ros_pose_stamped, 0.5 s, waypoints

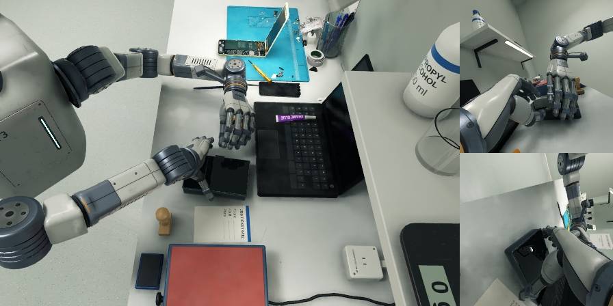R 317 276 26, 34 33 -88, -83 54 -12, 96, tips 15 -25 115, 21 118 116, 4 119 118, -13 119 114, -28 116 93. L 296 357 60, 41 -70 -58, -62 25 -74, 30, tips 15 -24 125, 21 -70 126, 4 -70 125, -13 -70 122, -27 -73 109. Camera 651 -15 775, -37 42 -83, 70 71 4
right_pose: {position: {x: 0.3166, y: 0.2763, z: 0.0261}, orientation: {x: -0.475, y: 0.846, z: 0.062, w: 0.235}}
right_gripper: {position: 0.0960}
right_thumb: {thumb_x: 0.0152, thumb_y: -0.0248, thumb_z: 0.1155}
right_index: {index_x: 0.0210, index_y: 0.1183, index_z: 0.1162}
right_middle: {middle_x: 0.0039, middle_y: 0.1193, middle_z: 0.1181}
right_ring: {ring_x: -0.0126, ring_y: 0.1192, ring_z: 0.1139}
right_little: {little_x: -0.0279, little_y: 0.1161, little_z: 0.0932}
left_pose: {position: {x: 0.2958, y: 0.3570, z: 0.0605}, orientation: {x: -0.408, y: 0.789, z: -0.458, w: 0.024}}
left_gripper: {position: 0.0304}
left_thumb: {thumb_x: 0.0151, thumb_y: -0.0243, thumb_z: 0.1245}
left_index: {index_x: 0.0207, index_y: -0.0696, index_z: 0.1257}
left_middle: {middle_x: 0.0044, middle_y: -0.0696, middle_z: 0.1254}
left_ring: {ring_x: -0.0127, ring_y: -0.0703, ring_z: 0.1216}
left_little: {little_x: -0.0273, little_y: -0.0725, little_z: 0.1092}

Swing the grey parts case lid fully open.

right_pose: {position: {x: 0.3166, y: 0.2769, z: 0.0231}, orientation: {x: -0.475, y: 0.846, z: 0.062, w: 0.235}}
right_thumb: {thumb_x: 0.0152, thumb_y: -0.0198, thumb_z: 0.1185}
right_index: {index_x: 0.0209, index_y: 0.1155, index_z: 0.1180}
right_middle: {middle_x: 0.0039, middle_y: 0.1133, middle_z: 0.1221}
right_ring: {ring_x: -0.0126, ring_y: 0.1142, ring_z: 0.1173}
right_little: {little_x: -0.0279, little_y: 0.1111, little_z: 0.0972}
left_pose: {position: {x: 0.2957, y: 0.3570, z: 0.0608}, orientation: {x: -0.408, y: 0.789, z: -0.458, w: 0.024}}
left_gripper: {position: 0.0308}
left_thumb: {thumb_x: 0.0152, thumb_y: -0.0240, thumb_z: 0.1246}
left_index: {index_x: 0.0206, index_y: -0.0698, index_z: 0.1257}
left_middle: {middle_x: 0.0045, middle_y: -0.0698, middle_z: 0.1255}
left_little: {little_x: -0.0273, little_y: -0.0724, little_z: 0.1092}
